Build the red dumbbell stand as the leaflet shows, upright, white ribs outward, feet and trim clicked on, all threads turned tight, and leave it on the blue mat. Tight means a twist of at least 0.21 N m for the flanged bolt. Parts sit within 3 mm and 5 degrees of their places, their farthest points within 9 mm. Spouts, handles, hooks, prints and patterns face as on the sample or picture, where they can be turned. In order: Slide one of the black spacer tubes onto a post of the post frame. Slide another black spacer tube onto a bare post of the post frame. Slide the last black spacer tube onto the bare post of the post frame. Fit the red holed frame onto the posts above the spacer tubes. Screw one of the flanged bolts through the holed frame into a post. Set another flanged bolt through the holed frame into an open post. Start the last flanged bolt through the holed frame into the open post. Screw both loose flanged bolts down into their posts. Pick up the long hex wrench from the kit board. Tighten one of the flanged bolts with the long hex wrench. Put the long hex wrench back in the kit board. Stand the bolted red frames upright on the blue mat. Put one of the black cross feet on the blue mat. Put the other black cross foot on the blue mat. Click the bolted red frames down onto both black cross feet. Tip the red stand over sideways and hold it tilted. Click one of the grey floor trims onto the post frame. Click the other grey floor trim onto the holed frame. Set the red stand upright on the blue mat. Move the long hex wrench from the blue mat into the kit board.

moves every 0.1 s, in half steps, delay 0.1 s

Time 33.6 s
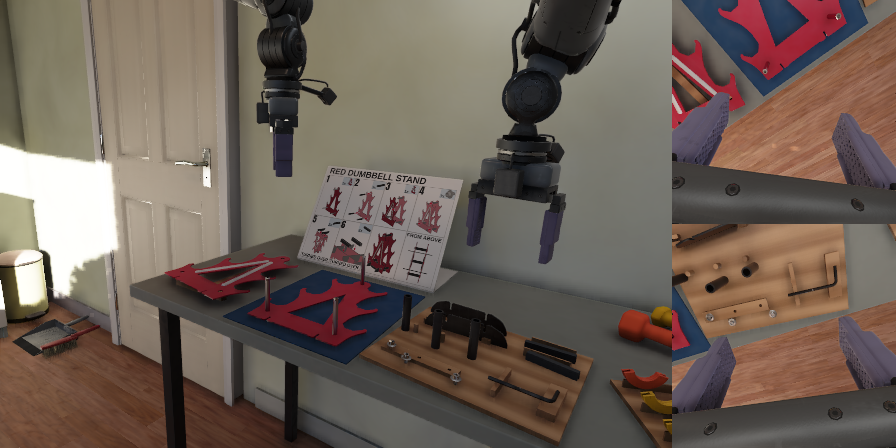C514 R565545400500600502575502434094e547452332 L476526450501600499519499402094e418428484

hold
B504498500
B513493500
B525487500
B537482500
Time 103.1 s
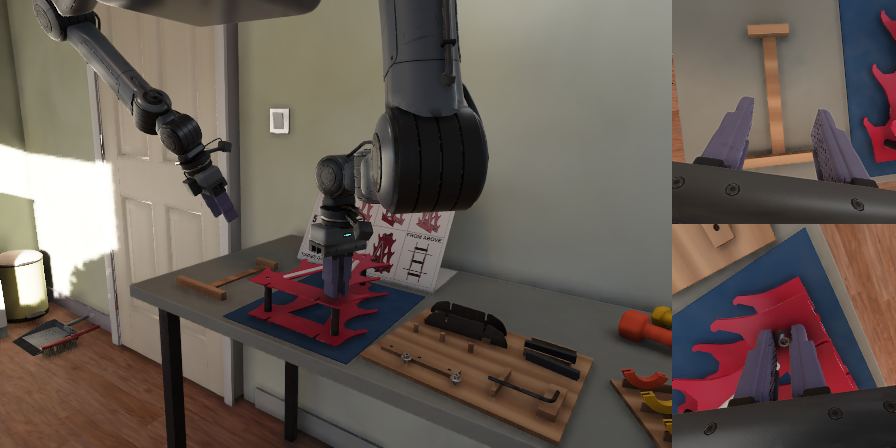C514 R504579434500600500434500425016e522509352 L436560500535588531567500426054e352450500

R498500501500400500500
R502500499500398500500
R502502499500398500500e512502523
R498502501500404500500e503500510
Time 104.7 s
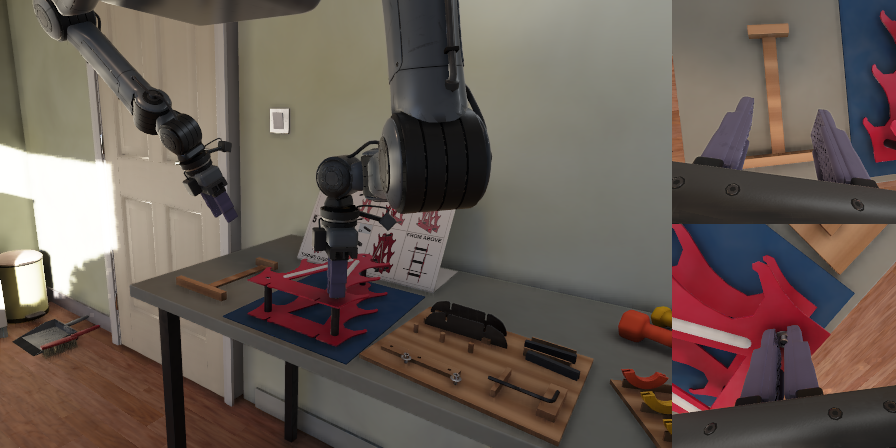C514 R504579434500600500505500400008e524509354 L436560500535588531567500426054e352450500

R500500500500602500500
R500500500500604500500
R500500500500602500500
R500500500500602500500
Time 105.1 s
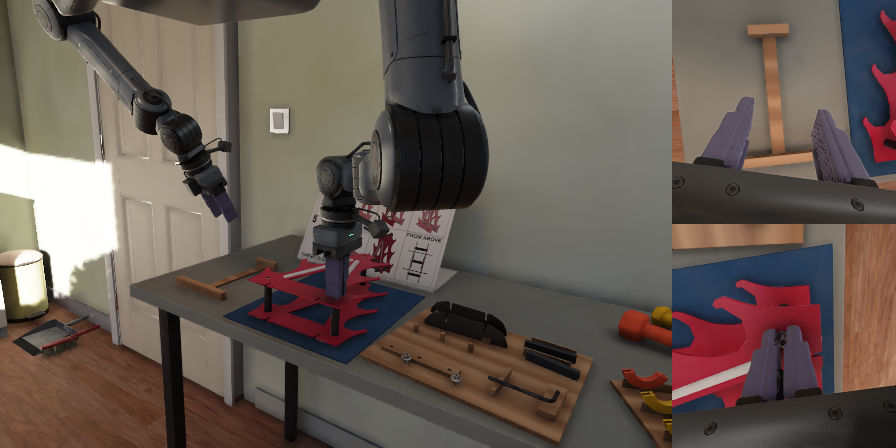C514 R504579434500600500434500425008e522508349 L436560500535588531567500426054e352450500

R500500500500604500500
R499500498500604500500
R499500498500602500500
R499500498500602500500
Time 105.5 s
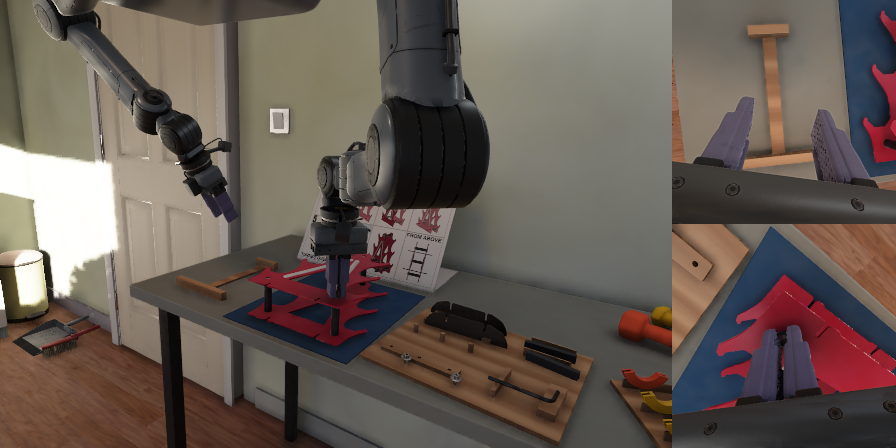C514 R504579434500600500400500494008e521507347 L436560500535588531567500426054e352450500

R499500498500602500500
R499500498500602500500
R497500499500604500500
R497498499500604500500
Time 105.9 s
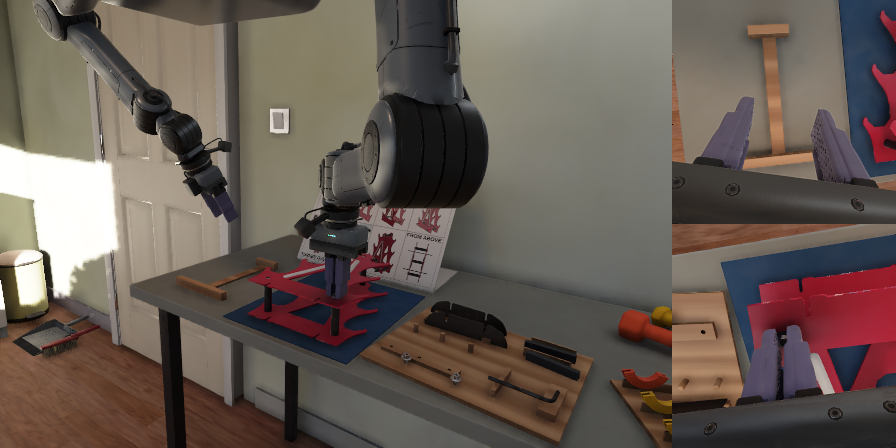C514 R504579434501600500426500567008e520507346 L436560500535588531567500426054e352450500

R497498499500602500500
R497498499500602500500
R497498499500602500500
R497498499501602502500
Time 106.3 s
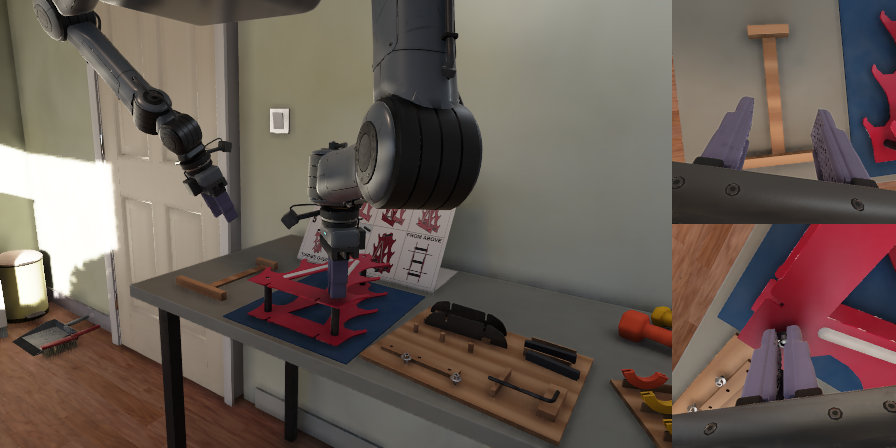C514 R504579434501600500495500600008e519508348 L436560500535588531567500426054e352450500

R498498501501602502500
R498498501500604500500
R498498501500604500500
R498498501500602500500e484506516
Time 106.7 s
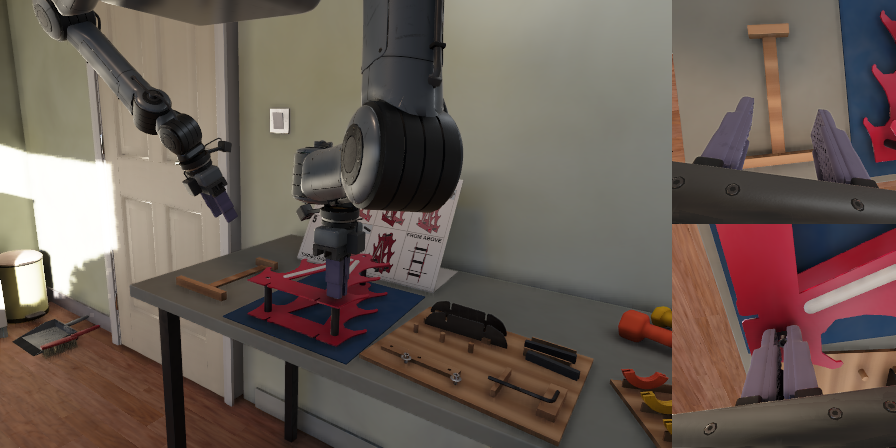C514 R504579433500600500567500574008e515509352 L436560500535588531567500426054e352450500

R498498501500602500500
R498498501502602499500e476506519
R498498501502602499500e484504512
R499498503500604500500e491504508
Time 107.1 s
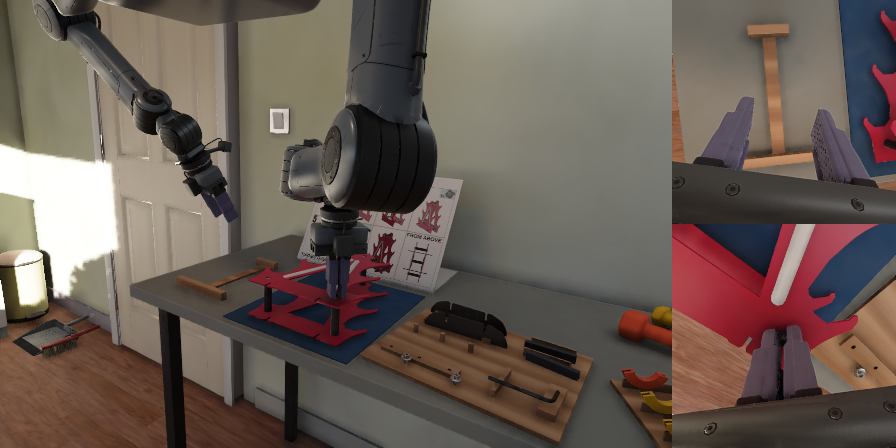C514 R504579433500600500600500505008e510510355 L436560500535588531567500426054e352450500

R499498503500604500500e486502508
R499498503500598500500e480502510
R499498503502572499500
R499498503502544499500e481502507
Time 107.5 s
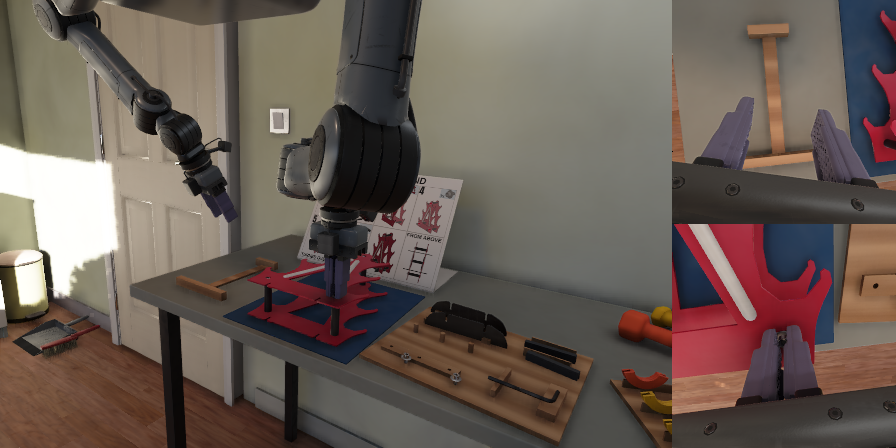C514 R504579433500600499580499440008e506510357 L436560500535588531567500426054e352450500

R501498502500522500500
hold
hold
hold
hold
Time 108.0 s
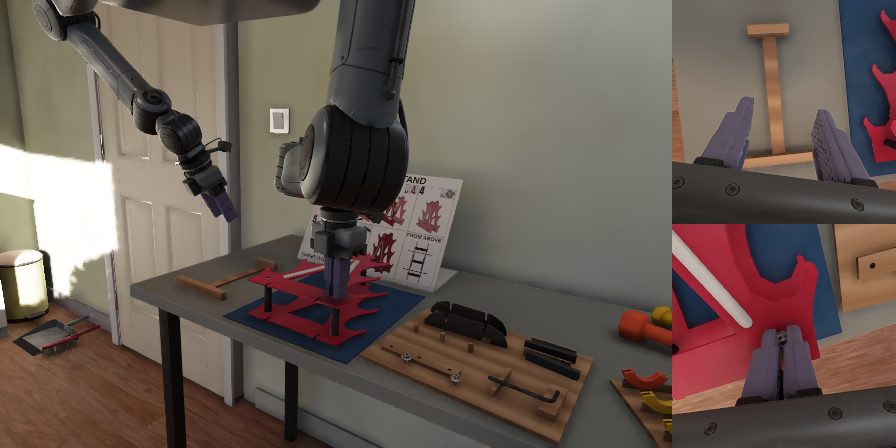C514 R504579433500600499574499432008e505510358 L436560500535589531567500426054e352450500

hold
R502496503
hold
hold
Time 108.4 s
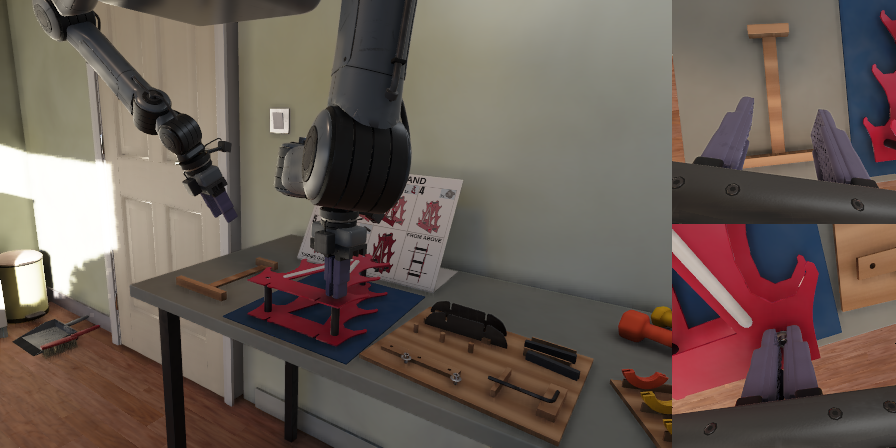C514 R504579433500600499574499433008e506511358 L436560500535589531567500426054e352450500

R502496503503492501510
R502496503503482501508
R502496503500468500500
R501496502500452500500
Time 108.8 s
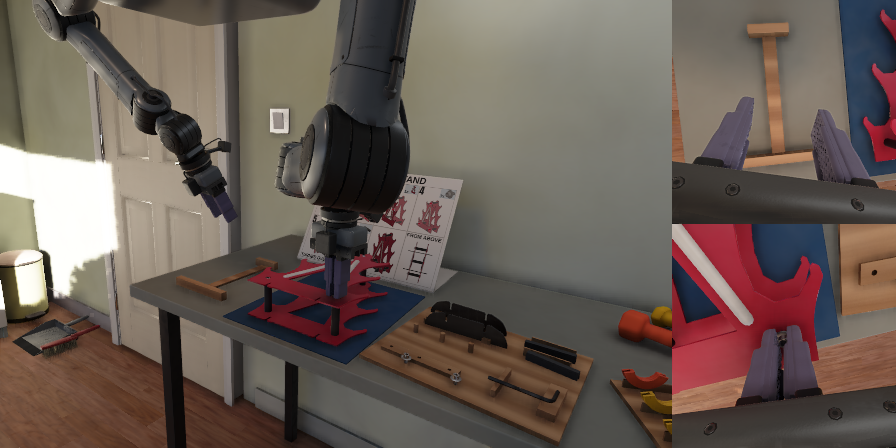C514 R504579434500600499582500443011e508511357 L436560500535589531567500426054e352450500

R501498502500428500500
R498502497500408500500
R500500500501400502500
R500500500501400502500
